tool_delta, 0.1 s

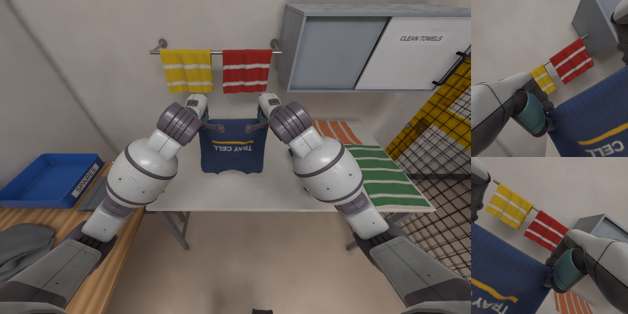R 105 371 566, -2 85 52, -3 -52 85, 8, tips 21 35 154, 30 63 155, 3 63 156. L -124 371 561, -2 85 52, 4 52 -85, 7, tips 20 -34 153, 30 -60 154, 4 -63 156. Base. Head 0 46. Camera 764, 0 72 69, 100 0 0

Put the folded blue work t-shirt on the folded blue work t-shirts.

R499500499500500500492t504538486i498476489m503488493 L500500499500500500493t504463487i497521490m503512493 B496479502
